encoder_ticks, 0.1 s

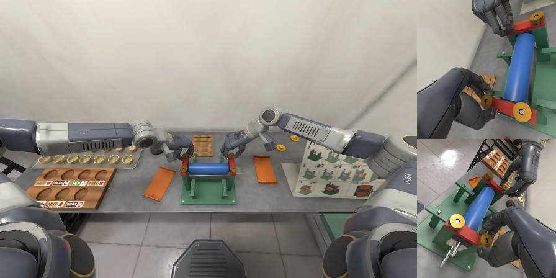R joints 44 86 -99 87 118 -59 -60, 469 -104 1018, 0 0 -100, -3 100 0, 18, tips 16 31 124, 24 63 125, 5 65 125, -9 41 58, -21 41 52. L joints 46 101 -113 107 83 -29 16, 468 104 1017, 0 1 -100, -66 75 1, 18, tips 16 -31 123, 24 -64 125, 5 -64 124, -10 -41 57, -21 -41 52. Torso joints 669. Base. Head 0 48. Camera 114 0 1528, 67 0 -75, 0 -100 0
2553,3028,924,3035,3395,1376,1363,18,16,31,124,24,63,125,5,65,125,-9,41,58,-21,41,52,2577,3198,761,3262,2998,1718,2233,18,16,-31,123,24,-64,125,5,-64,124,-10,-41,57,-21,-41,52,669,0,0,2048,2049,2595

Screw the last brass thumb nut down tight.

2592,3057,893,3111,3335,1491,1539,3,18,56,114,22,49,120,5,50,119,-10,41,57,-21,41,51,2598,3138,817,3202,3200,1649,1878,3,16,-51,115,21,-49,120,5,-53,120,-10,-42,57,-21,-41,51,669,0,0,2048,2049,2595
